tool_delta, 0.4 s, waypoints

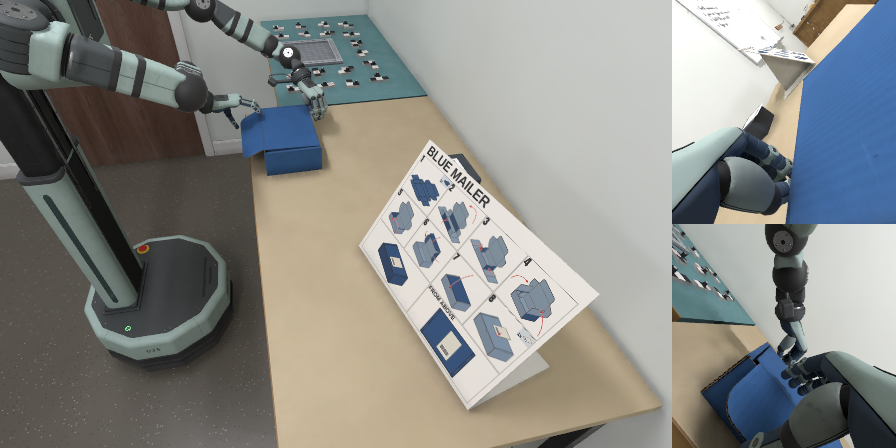R -269 650 1094, 48 87 14, 83 -50 27, 71, tips 14 0 106, 18 83 105, 3 84 105, -11 84 102. L -59 668 1135, 19 95 -24, -60 30 74, 0, tips 12 -37 103, 18 -44 105, 3 -42 106, -10 -42 102. Base. Camera 1511, 1 71 70, 100 -1 0

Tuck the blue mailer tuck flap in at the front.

R495541501487500500505t499496499i500500500m500500500r500501500 L500500500500500500500t501498499i499502499m500502499r500500500 B500500500
